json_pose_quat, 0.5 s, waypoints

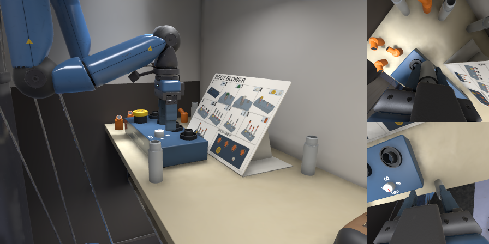R 384 -177 149, 0 0 -100, 7 -100 0, 60. L 469 238 193, 11 10 -99, 69 -72 0, 38. Base. Camera 238 -887 330, 25 94 -24, 97 -26 1
{"right": {"position": [0.384, -0.177, 0.149], "rotation": [0.002, -0.999, -0.033, -0.001], "gripper": 0.060}, "left": {"position": [0.469, 0.238, 0.193], "rotation": [0.026, -0.925, -0.373, -0.070], "gripper": 0.038}, "base": [0.000, 0.000, 0.000]}

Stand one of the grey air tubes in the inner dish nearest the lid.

{"right": {"position": [0.341, -0.222, 0.142], "rotation": [0.001, -0.994, -0.107, -0.001]}, "left": {"position": [0.439, 0.143, 0.173], "rotation": [0.019, -0.948, -0.310, -0.069], "gripper": 0.032}}
